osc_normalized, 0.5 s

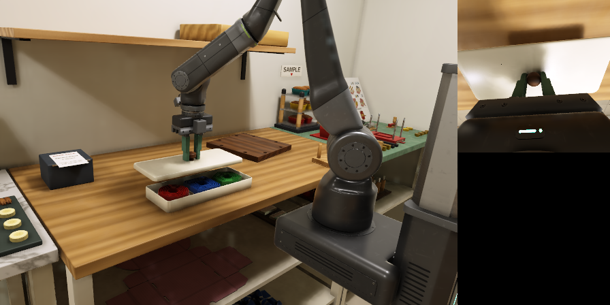R 452 186 959, 0 0 -100, -2 -100 0, 27. Base. Camera -310 741 1270, 70 -65 -30, -66 -75 6

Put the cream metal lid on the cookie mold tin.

[-0.131, -0.018, -0.088, 0.002, -0.006, 0.012, 0.62, 0.000, 0.000, 0.000]
